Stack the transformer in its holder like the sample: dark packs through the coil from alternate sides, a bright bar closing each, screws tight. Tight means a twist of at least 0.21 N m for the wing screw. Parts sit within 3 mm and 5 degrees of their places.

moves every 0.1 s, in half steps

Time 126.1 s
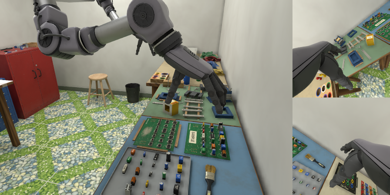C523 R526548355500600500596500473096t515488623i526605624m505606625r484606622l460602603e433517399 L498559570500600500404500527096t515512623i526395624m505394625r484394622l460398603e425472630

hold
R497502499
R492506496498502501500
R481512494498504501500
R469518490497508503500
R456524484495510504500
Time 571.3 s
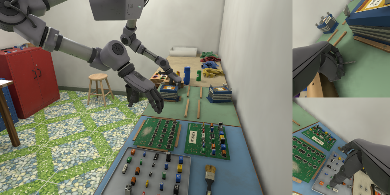C523 R497578413500600500596500473096t515488623i526605624m505606625r484606622l460602603e401496401 L553634590503600503416501555000t515461607i521449608m505456565r488459558l473462553e468537608

L500480500
L503480501t501498499i500502499m500499499r500498499l500499499
L501486502t501498500m500499501r500499500l500499500
L500494500
Li500503499m500500502r500500502l500500502
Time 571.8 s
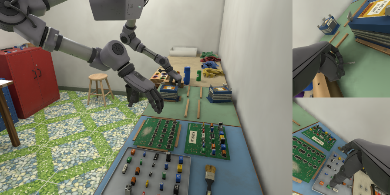C523 R497578413500600500596500473096t515488623i526605624m505606625r484606622l460602603e401496401 L553630591503600503416500555000t515461607i521449609m505455565r488458557l472460552e466535610

hold
Lt501497499
L500498500500504500500i500504498m500500501r500501501
L499494498500510500500
L499490498499520498500
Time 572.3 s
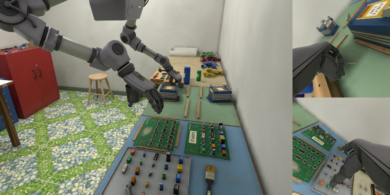C523 R497578413500600500596500473096t515488623i526605624m505606625r484606622l460602603e401496401 L553629590503600503420501559000t515461608i521449609m505456567r488459559l472461554e467535611

L499492496497530499500
L498496494498540501500
L498498494497550499500
L498500494497558499500
L497502492497564499500
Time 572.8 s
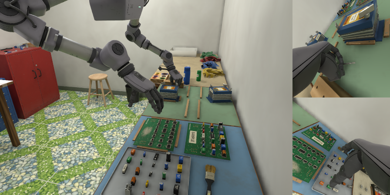C523 R497578413500600500596500473096t515488623i526605624m505606625r484606622l460602603e401496401 L552628588505600500453503588000t515461608i521449609m505456567r488459559l472461554e476532619

L498502490496564499500
L499504492496562501500
L498506494496558501500
L498506494496550501500
L498510494498538501500
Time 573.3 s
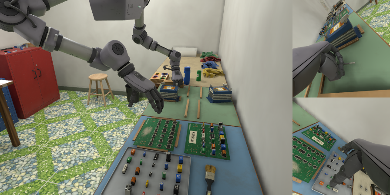C523 R497578413500600500596500473096t515488623i526605624m505606625r484606622l460602603e401496401 L552630586504600494500506600000t515461608i521449609m505456567r488459559l472461554e488536616

L501514496501524502500
L499518498501514502500
L499520498
L500516500
L500508500
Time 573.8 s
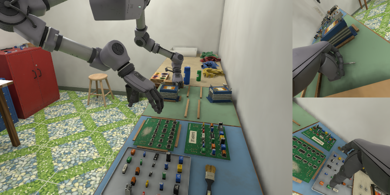C523 R497578413500600500596500473096t515488623i526605624m505606625r484606622l460602603e401496401 L552634586503600494513506599000t515461607i521449609m505456567r488459559l472461554e492540611

hold
hold
Lt501498500i500502499
Lt500499500i500501500
Lt500501500i500499500
hold
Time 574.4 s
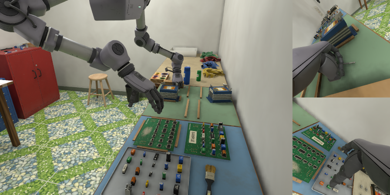C523 R497578413500600500596500473096t515488623i526605624m505606625r484606622l460602603e401496401 L552634586503600494513506599000t515462607i521449608m505456567r488459559l472461554e492540611

Lt500501500i500498500
Lt500502500i500498500
Lt501506500i501494500
L499502498t501511502i501489501m500501504r500501503l500501503
Lt501516502i501487501m500501505r500501505l500501504
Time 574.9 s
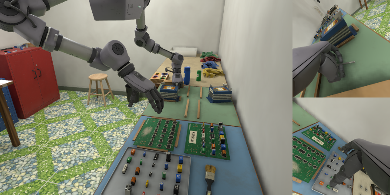C523 R497578413500600500596500473096t515488623i526605624m505606625r484606622l460602603e401496401 L552634585503600494513506599002t515466606i522442609m505456568r489459560l473461554e492540610

Lt501515503i501491501m500500505r500501505l500501504
Lt500514502m500500504r500500504l500501503
Lt500511501
L499498504
L499490504t500506501
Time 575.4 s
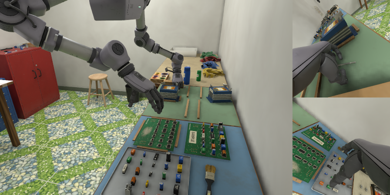C523 R497578412500600500596500473096t515488623i526605624m505606625r484606622l460602603e401496401 L552634586503600494513505599022t516482608i523434609m505457574r489460566l473462559e492540611

L499484503t500501500
L499482498t500493499
L499488498t499491500
L500494500t499492500
hold
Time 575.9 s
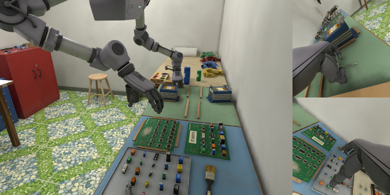C523 R497578413500600500596500473096t515488623i526605624m505606625r484606622l460602603e401496401 L552630586503600494512506599016t515476608i523434609m505457574r489460566l473462559e490538613

Lt500497500
hold
L502498499501502502500t500505500i500494500
L504492499503504508500t500509501i501492500
L508488497505506513500t500508501
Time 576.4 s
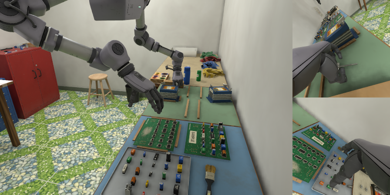C523 R497578413500600500596500473096t515488623i526605624m505606625r484606622l460602603e401496401 L552630586500600495514505599020t515478608i523429610m505457574r489460566l473462559e491539613

L511488494507508519500
L514492493511512526500t500501500
L517494489516516532500
L519494487517516534500
L519496487517516534500
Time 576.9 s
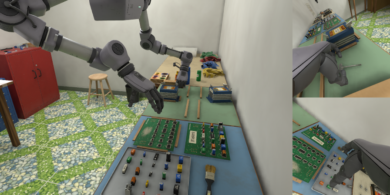C523 R497578413500600500596500473096t515488623i526605624m505606625r484606622l460602603e401496401 L555627584476597507525499597026t515482609i523426610m505457574r489460566l473462559e504545601

L516500490517514530500
L514502491515512524500
L509504495511510519500
L505508496509508512500
L503508497505504507500
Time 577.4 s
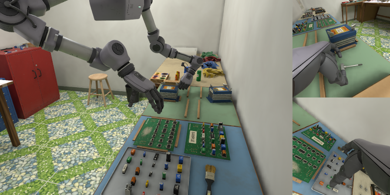C523 R497578413500600500596500473096t515488623i526605624m505606625r484606622l460602603e401496401 L557628582459589522535494593026t515482609i523426610m505457574r489460566l473462559e519547586

hold
hold
hold
hold
L498514505500498500500
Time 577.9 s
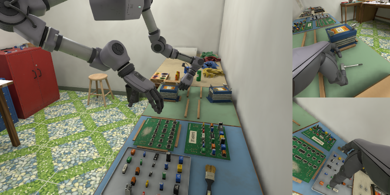C523 R497578413500600500596500473096t515488623i526605624m505606625r484606622l460602603e401496401 L557629582458588522536493593026t515482609i523426610m505457574r489460566l473462559e520547584

L496528508502496499500
L498530505502496499500
L501524502
L500514500
hold
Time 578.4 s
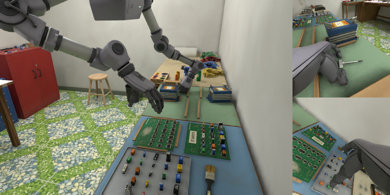C523 R497578413500600500596500473096t515488623i526605624m505606625r484606622l460602603e401496401 L557634583457588522533493594025t516482608i523426609m505457574r489460566l473462559e525546582

hold
Lt500497500i500501501
Lt500494500i500504501
hold
L500504500
Li499504500
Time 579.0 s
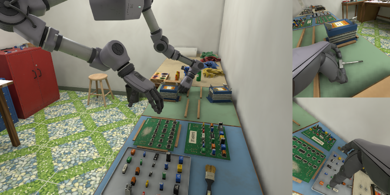C523 R497578413500600500596500473096t515488623i526605624m505606625r484606622l460602603e401496401 L556634583457588522534493594020t516477608i523427609m505457574r489460566l473462559e525546582

hold
Lt499499500i499504500
Lt499498501i500504501
Li500504501
Li500504501
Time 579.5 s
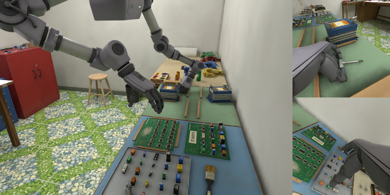C523 R497578413500600500596500473096t515488623i526605624m505606625r484606622l460602603e401496401 L557634583457588522533493594016t517475608i523432609m505457574r489460566l473462559e525546582

Lt499501500i500500501
Lt499500499i500502499
Lt499497498i500504498m500500497r500500497l500500498
hold
Lt499495500m500500497r500500497l500500497
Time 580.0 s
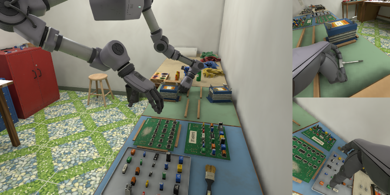C523 R497578413500600500596500473096t515488623i526605624m505606625r484606622l460602603e401496401 L557634583457588522533493594015t517475607i523433608m505456572r489460564l473462558e525546582

Li500504500m500500497r500500497
hold
Lm500500497r500500497l500500498
hold
L499502498i500505499m500500497r500499497l500500498
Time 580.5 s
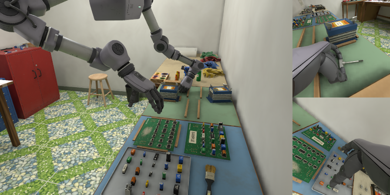C523 R497578413500600500596500473096t515488623i526605624m505606625r484606622l460602603e401496401 L557634583457588522533492594014t516474608i523434609m505456567r489460559l473462554e525546582

L499492498m500500497l500499498
L497482499
L498478501t501495499m500499497r500499498l500499498
L499480503t501497499i500502500m500499499r500499499l500499499
L500488500m500500501r500500501l500499500
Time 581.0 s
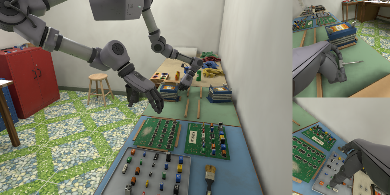C523 R497578413500600500596500473096t515488623i526605624m505606625r484606622l460602603e401496401 L556630584458588522534492594014t515474609i523435610m505456564r488458557l473461552e521547585

Lm500500503r500500503l500500502
Li500502499
L500500500
L500496500
L501484502499496498500t501497499m500501501r500501501l500500501
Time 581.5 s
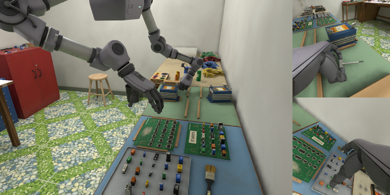C523 R497578413500600500596500473096t515488623i526605624m505606625r484606622l460602603e401496401 L557629583458588522533493594014t515474609i523435610m505456567r488458559l473461554e520547585

L499470504498492494500
L497454510496486489500
L496438512494476483500
L495428515494468477500
L492424514493464475500t501496499i500503499r500500499l500500499
